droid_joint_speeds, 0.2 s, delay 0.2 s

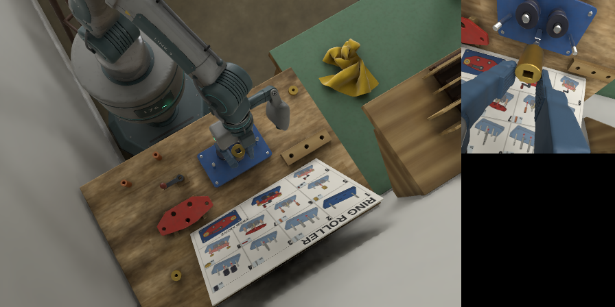R joints -20 4 113 -11 43 28, 519 142 156, 38 -1 -93, 2 100 0, 32. Torso joints 39. Camera 633 26 1033, -15 9 -98, 52 85 0

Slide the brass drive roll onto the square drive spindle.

[0.00, 0.01, 0.05, -0.02, -0.06, 0.02, 0.78, 0.000]
